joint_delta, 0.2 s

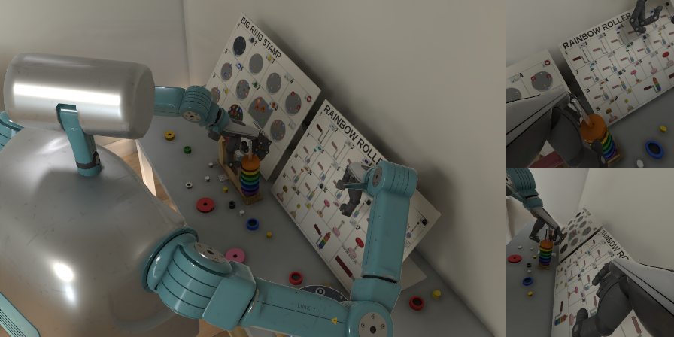R joints 52 47 -29 97 80 -79 2, 519 -230 1001, -17 26 -95, 82 57 0, 32, tips 16 14 109, 15 80 109, 7 44 74. L joints 68 35 -72 103 51 -58 53, 521 48 924, -11 -29 -95, -94 34 0, 33, tips 16 -14 109, 16 -80 110, 7 -44 64. Torso joints 310. Base. Camera -254 -628 1975, 53 45 -72, 66 -75 1

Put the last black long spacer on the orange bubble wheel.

R500500500501500500501501t500500500i501500500m500500499 L507533512511533501474499t500500500i499500500m500502508 B500500500
